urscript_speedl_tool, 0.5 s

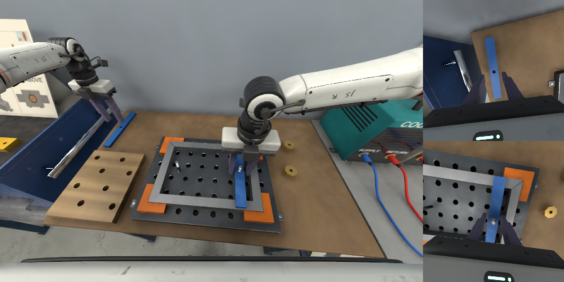R 89 402 218, 0 100 0, 100 0 -8, 42. L -417 402 462, 0 100 0, 99 0 -15, 50. Base. Head 0 50. Camera 1316, 0 77 64, 100 0 0

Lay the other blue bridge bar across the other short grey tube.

speedl(in_tool([0.017, 0.024, -0.102, 0.00, 0.00, 0.10]), a=5) # right
rq_move(172) # right
speedl(in_tool([0.004, 0.005, 0.059, 0.00, 0.00, 0.00]), a=5) # left
rq_move(156) # left
set_base([0.000, 0.000, 0.000])
set_head([0.00, 0.00])
